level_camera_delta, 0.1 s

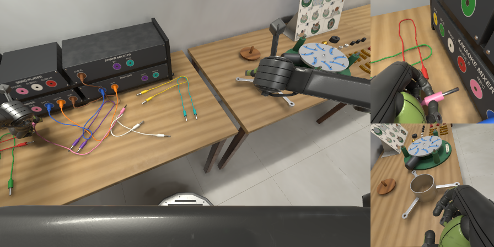R 244 370 431, -23 67 71, 97 17 16, 14, tips 17 27 106, 17 68 108, 6 44 74, -10 40 66, -22 39 59. L -648 585 358, -6 85 52, 90 -18 40, 0, tips 18 -36 106, 19 -56 108, 6 -45 62, -10 -43 56, -22 -42 51. Base. Head 0 58. Camera 639, 0 85 52, 100 0 0

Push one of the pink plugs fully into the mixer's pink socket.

R500500500500500500501t500500500i500500500m500500500r500500500l500500499 L499500502500500500501t502478485i507528477m500500499r500500499l500499499 B500500500
